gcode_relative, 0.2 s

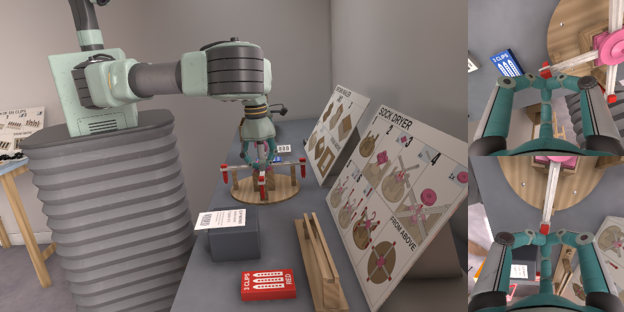R 410 -239 121, 0 0 -100, 71 -70 0, 0, tips 0 -8 133, 6 3 134, -7 4 134. L 506 -3 121, 0 0 -100, -25 -97 0, 0, tips 0 8 133, 7 -3 133, -7 -3 133. Base. Camera 138 -1005 431, 24 92 -31, 95 -29 -12

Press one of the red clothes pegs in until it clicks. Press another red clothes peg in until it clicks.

T2 G91 G1 X0.0 Y0.0 Z0.0 A0.0 B0.0 C0.0 S0.4
